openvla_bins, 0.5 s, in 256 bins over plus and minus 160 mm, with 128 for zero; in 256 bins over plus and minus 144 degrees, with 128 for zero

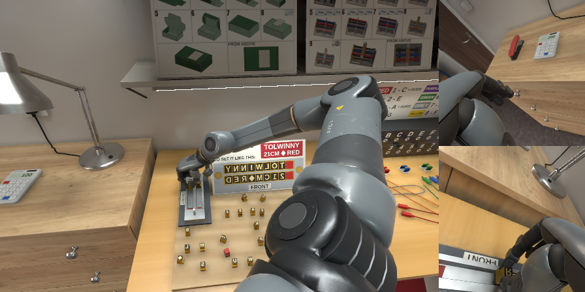R -107 137 731, 0 79 61, -95 -18 24, 0, tips 17 35 123, 25 58 124, 6 45 64, -14 42 56. L -534 198 252, 0 79 61, 78 38 -50, 96, tips 17 13 122, 29 -106 123, 6 -107 125, -18 -107 121. Base. Head -51 38. Camera 1493, 0 -79 -61

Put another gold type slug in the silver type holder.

128 130 134 128 129 129 0 128 128 128 128 128 128 128 128 128 128 128 128 128 128 128 128 128 128 255 128 128 128 128 128 128 128 128 128 128 128 128 128 128 128 128 128
